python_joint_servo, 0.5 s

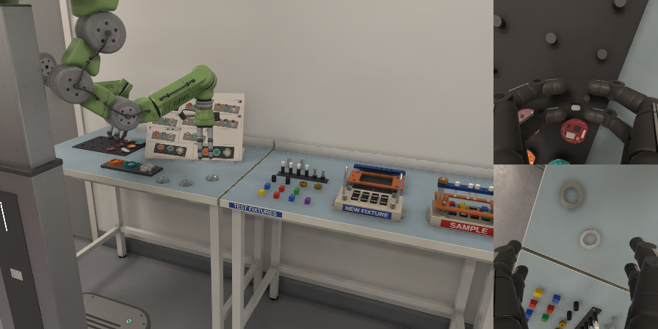R joints 30 -36 77 71 122 145 64, 372 -367 135, 0 0 -100, 89 46 0, 126, tips 18 -74 147, 18 74 147, -18 74 147, -18 -74 147. L joints 0 40 6 40 134 108 -18, 623 245 19, -5 20 -98, 97 26 0, 20, tips 18 18 131, 18 -17 131, -18 -18 130, -18 18 130. Torso joints 761. Base. Camera -878 -1041 612, 87 35 -36, 38 -92 1
right.servo_j([0.528, -0.633, 1.347, 1.236, 2.129, 2.536, 1.118])
right.gripper.move(0.126)
right.move_thumb(0.018, -0.074, 0.147)
right.move_index(0.018, 0.074, 0.147)
right.move_middle(-0.018, 0.074, 0.147)
right.move_ring(-0.018, -0.074, 0.147)
left.servo_j([-0.006, 0.692, 0.103, 0.700, 2.338, 1.880, -0.320])
left.gripper.move(0.020)
left.move_thumb(0.018, 0.018, 0.131)
left.move_index(0.018, -0.017, 0.131)
left.move_middle(-0.018, -0.018, 0.130)
left.move_ring(-0.018, 0.018, 0.130)
torso.move(0.761)
base.move(0.000, 0.000, 0.000)

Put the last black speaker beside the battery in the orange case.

right.servo_j([0.527, -0.631, 1.346, 1.235, 2.129, 2.536, 1.119])
left.servo_j([-0.006, 0.728, 0.056, 0.658, 2.370, 1.806, -0.273])
left.move_thumb(0.018, 0.018, 0.130)
left.move_index(0.018, -0.019, 0.130)
